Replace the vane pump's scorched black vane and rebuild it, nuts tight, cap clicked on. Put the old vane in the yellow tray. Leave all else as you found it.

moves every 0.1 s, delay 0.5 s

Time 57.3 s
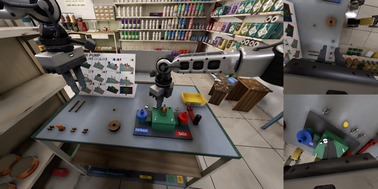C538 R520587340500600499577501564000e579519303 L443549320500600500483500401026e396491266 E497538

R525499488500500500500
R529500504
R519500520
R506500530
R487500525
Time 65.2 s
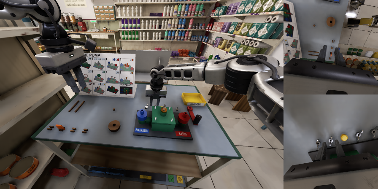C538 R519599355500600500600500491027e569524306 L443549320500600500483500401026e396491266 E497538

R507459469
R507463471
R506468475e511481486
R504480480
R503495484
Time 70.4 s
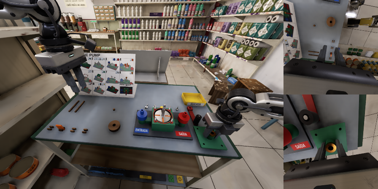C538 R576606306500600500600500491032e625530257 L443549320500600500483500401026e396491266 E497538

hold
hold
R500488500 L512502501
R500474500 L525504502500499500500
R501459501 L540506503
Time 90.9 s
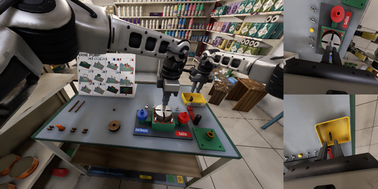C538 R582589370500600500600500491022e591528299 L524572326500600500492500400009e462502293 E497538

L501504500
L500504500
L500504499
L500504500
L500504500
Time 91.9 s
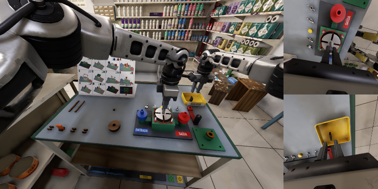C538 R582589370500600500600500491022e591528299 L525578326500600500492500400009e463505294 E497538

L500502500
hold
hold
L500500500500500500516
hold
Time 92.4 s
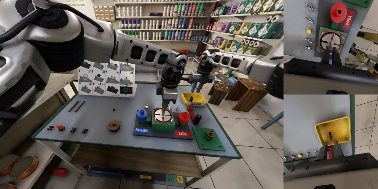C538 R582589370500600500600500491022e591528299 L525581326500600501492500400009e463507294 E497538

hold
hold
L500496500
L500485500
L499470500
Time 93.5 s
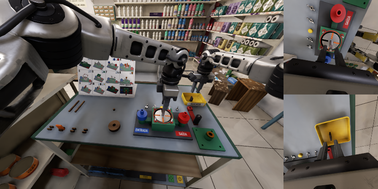C538 R582589370500600500600500491022e591528299 L525573326500600500492500400025e462502293 E497538

L446508496e449493495
L445515496e450498494
L446516496e452501493
L445516497e453503490
L445517496e455506488
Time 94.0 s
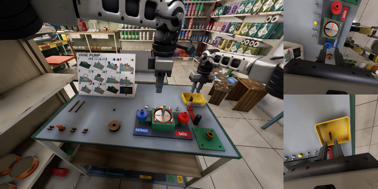C538 R582589370500600500600500491022e591528299 L510553325500600501492501400025e445490289 E497538

L446517496499500500496e456508486
L446516496
L445516497
L445517497500500501500
L446517496
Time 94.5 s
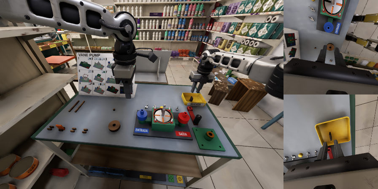C538 R582589370500600500600500491022e591528299 L483560323500600501492501400025e424490285 E497538

L446517496e462524478
L446517496e462532477
L445517496e466531475
L446516496e471528473
L446516497e475528473
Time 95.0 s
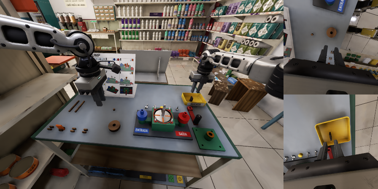C538 R582589370500600500600500491022e591528299 L451569321500600500492500400021e396498274 E497538

L446518497
L447520496
L452522496
L464525498e492518486
L477525499
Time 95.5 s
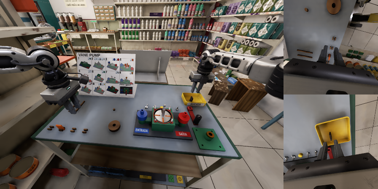C538 R582589370500600500600500491022e591528299 L422578319500600500492500400021e379515260 E497538

L489521500
L497513500
L501506500
hold
hold
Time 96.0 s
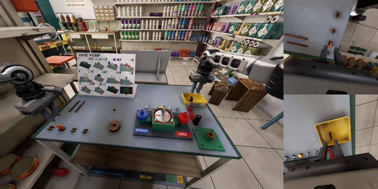C538 R582589370500600500600500491022e591528299 L399590317500600500492500400021e373524250 E497538

hold
L499510500
L499518500
L499518500
L500512500
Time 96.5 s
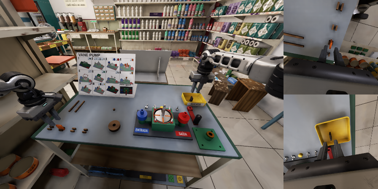C538 R582589370500600500600500491022e591528299 L397595317500600500492500400021e373525251 E497538

L500507500
L500504500
hold
hold
L500500500500500500478
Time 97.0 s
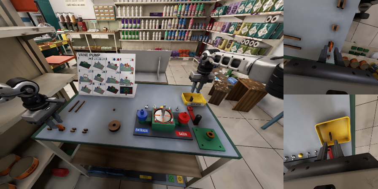C538 R582589370500600500600500491022e591528299 L397601317500600500492500400021e373526252 E497538

hold
hold
hold
hold
hold
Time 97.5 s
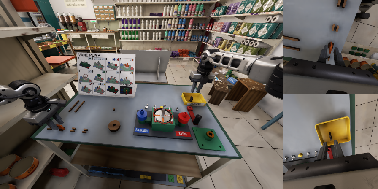C538 R582589370500600500600500491022e591528299 L397603317500600500492500400021e373527252 E497538

L500492500
L502485501
L514483502
L529484504
L542484505e510488521
L550484506500498500500e513485525
L554485507500486500500e517484529
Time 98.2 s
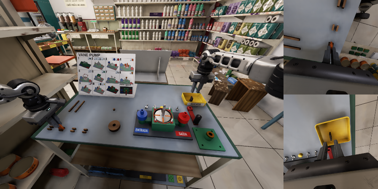C538 R582589370500600500600500491022e591528299 L397601317500600501492501400005e373527252 E497538

L556485507500474499500e521485532
L555486507500469499500e524485532
L555486507500470499500e528484532
L555486507500472499500
L555486507500474500500
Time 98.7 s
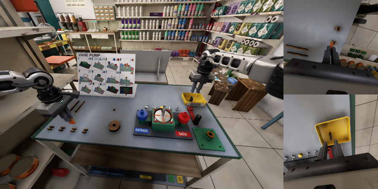C538 R582589370500600500600500491022e591528299 L419591320499600500500500400005e379520263 E497538

L555487507500476500500
L555487507501478500500
L555487507501479499500
L555487507500478499500e544488520
L555488507500476499500e548488518
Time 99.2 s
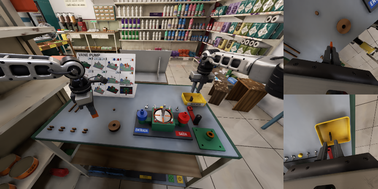C538 R582589370500600500600500491022e591528299 L446584324500600500546500411005e391513276 E497538

L556489507501474500500
L556490507501470500500
L555491507500468499500
L555494507500472499500
L555497507501478500500
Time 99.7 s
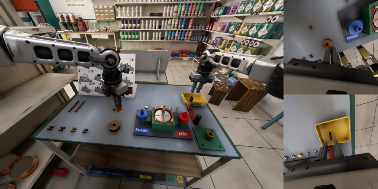C538 R582589370500600500600500491022e591527299 L475577327500600500578500438005e412507290 E497538

L555502507501487500500
L552508506
L539519504
L523526503
L509524501
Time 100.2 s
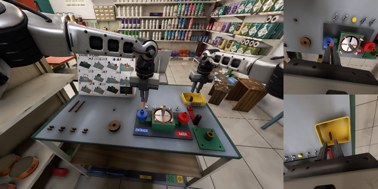C538 R582589370500600500600500491022e591528299 L508573332500600500599500488005e446506297 E497538

L502516498
L500508498
L499503499
hold
hold
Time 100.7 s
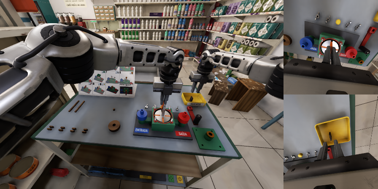C538 R582589370500600500600500491022e591528299 L525582333500600500600500493005e464515297 E497538

hold
L501500501
L501501501
L501503500
L500505500
L500506500
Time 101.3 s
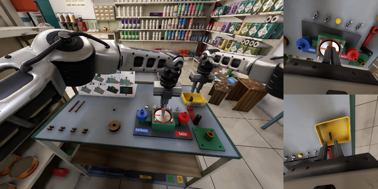C538 R582589370500600500600500491022e591528299 L525584333500600500600500492005e464516297 E497538

L500506500
L501506499
L501506499
L500506500
L500506501
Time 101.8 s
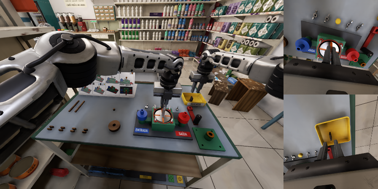C538 R582589370500600500600500491022e591528299 L526586333500600500600500492005e464517297 E497538

L500506500
L500506500
L500506500
L500506500
L500506500
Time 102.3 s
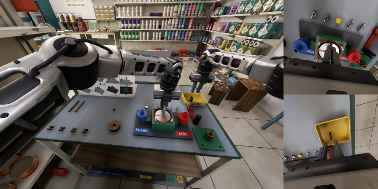C538 R582589370500600500600500491022e591528299 L526589333500600500600500492005e465518298 E497538

L500505500500500500511
hold
hold
hold
hold
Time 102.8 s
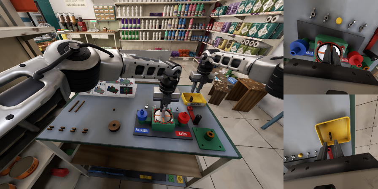C538 R582589370500600500600500491022e591528299 L526592333500600500600500492005e465520298 E497538

hold
R499500488 L500488500
R497500473 L500475500
R497500458 L498460499
R495501448 L494451499
R495501443 L487448498e486469494
R494501442499500500528 L479451496e479468494
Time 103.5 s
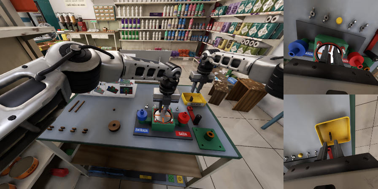C538 R582589370500600500600500491022e593527297 L526593333500600500600500492016e465520298 E497538

R494501443 L468458495
R494501443 L459466493
R495501442 L452477492
R495502444 L449485491
R495507451 L447491491
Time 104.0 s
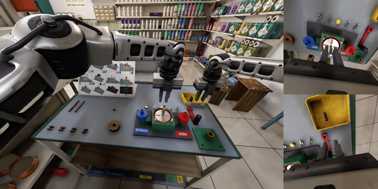C538 R580590348500600501600500491022e610525283 L523572332500600501600500492016e461509296 E497538

R496512461 L446494491
R498514476 L445496491
R499513489 L445496491e453497481
R500508497 L445496491e455499478
R501503499500500500500 L445496491e457502476
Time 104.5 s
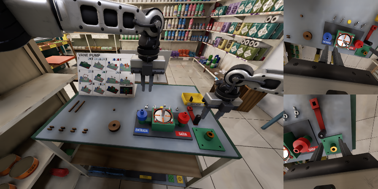C538 R577591315500600500600500491050e624529259 L498556328500600501600500492016e433496291 E497538

L446495491
L447495491
R500500501 L452496492
L460497493
L472498495
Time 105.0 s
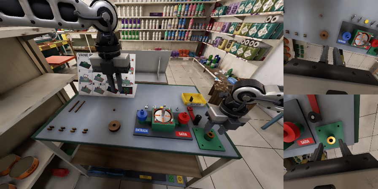C538 R576596306500600500600500491050e626531255 L469553323500600501600500492016e407495280 E497538

L483498497
L493499499
L498500500
hold
hold
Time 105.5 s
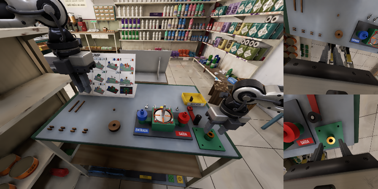C538 R576596306500600500600500491050e626531255 L445551319501600501600500492016e391500268 E497538

hold
hold
R500500501
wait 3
R500508500
R500516500
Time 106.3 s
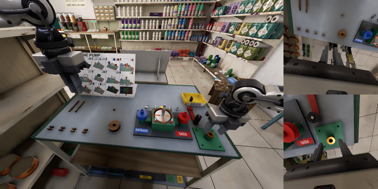C538 R576596306500600500600500491050e626531255 L441550318500600500600500492016e390500268 E497538

R500522500
R500523501e497501506
R499518500e498499505
R500509501
R500504500
R500503500
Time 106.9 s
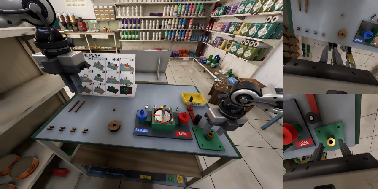C538 R576601307500600500600500491050e626532256 L442550318500600500600500492016e390500268 E497538

hold
hold
R500500500500500500460
R500500500500500500460
R500500500500500500460
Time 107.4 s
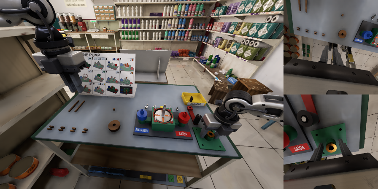C538 R576607307500600500600500491050e625532258 L442550318500600500600500492016e390500268 E497538

R499500500500500500490
R500500500500500500490
R500500500500500500490
hold
hold
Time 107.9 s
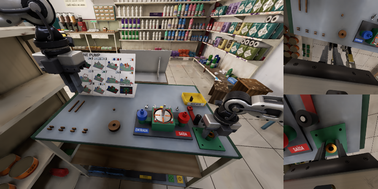C538 R576608307500600500600500491032e625532258 L442550318500600500600500492016e390500268 E497538

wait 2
R500488500
R499475500
R497459502
R494448502
R487446505
R480451509
R469461513e486478530
R460470516e479474538
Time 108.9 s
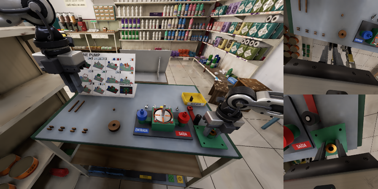C538 R576598307500600500600500491032e625530256 L442550318500600500600500492016e390500267 E497538

R455475518
R454476519
R454476519
R454475518
R455476518
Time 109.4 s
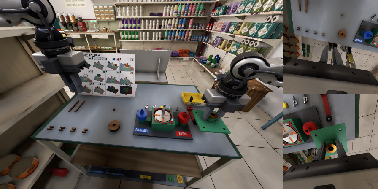C538 R563576312500600500600500491032e620521268 L442550318500600500600500492016e390500268 E497538

R457479517e463482525
R463490514e468488520
R471503511e475497516
R482520507e485507512
R491529504e493511508
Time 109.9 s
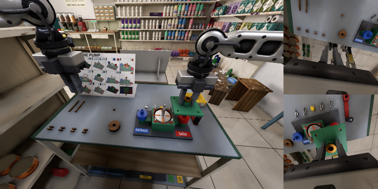C538 R539564322500600500600500491032e601511287 L442550318500600500600500492016e390500268 E497538

R497525502e498510505
R500515500e501506502
R500506500
hold
hold
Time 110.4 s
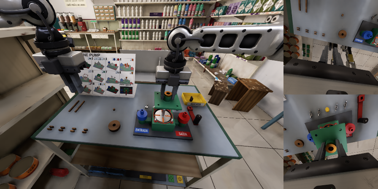C538 R525569327500600500600500491032e590510295 L442550318500600500600500492016e390500267 E497538

R500498499
hold
R500499499
R501500500
R501502500
R500503500
R500504499
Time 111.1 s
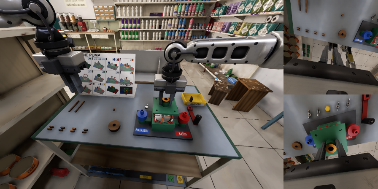C538 R525574327500600500600500491032e590512296 L442551318500600500600500492016e390500267 E497538

R500504499
R500504500
R500504500
R500504500
R500504500
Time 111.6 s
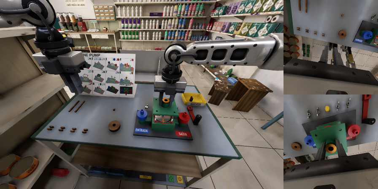C538 R525576327500600500600500491032e590513296 L442551318500600500600500492016e390500267 E497538

R500504500
R499504500
R499504500
R500503500
R500503499
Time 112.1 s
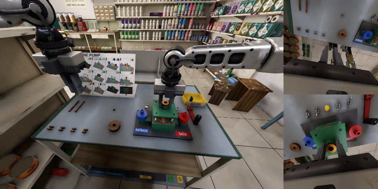C538 R525578327500600500600500491032e590514297 L442551318500600500600500492016e390500267 E497538

R500504499
R500505500
R500504500
R500504500
R500504499
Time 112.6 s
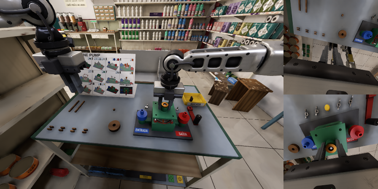C538 R525581327500600500600500491032e590516297 L442551318500600500600500492016e390500267 E497538

R500504500
R500504500
R500504500
R500504499
R500504500
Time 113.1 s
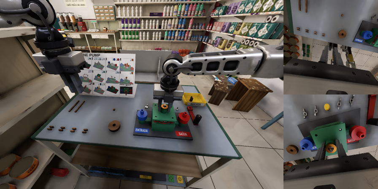C538 R525585327500600500600500491032e590518298 L442551318500600500600500492016e390500267 E497538

R500504500
R500504500
hold
hold
R500499500500500500518
